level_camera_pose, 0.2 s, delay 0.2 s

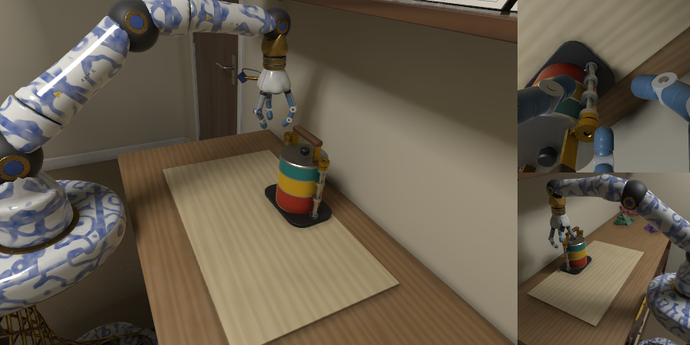R 59 360 835, 5 100 2, 74 -5 68, 51, tips 0 -34 147, 29 17 146, -29 17 147. Base. Camera 589, 3 54 84, 100 -5 0
R515590459505600502574495568051t500500500i500500500m500500500 B500500500

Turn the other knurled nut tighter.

R495585455505600502574495568052
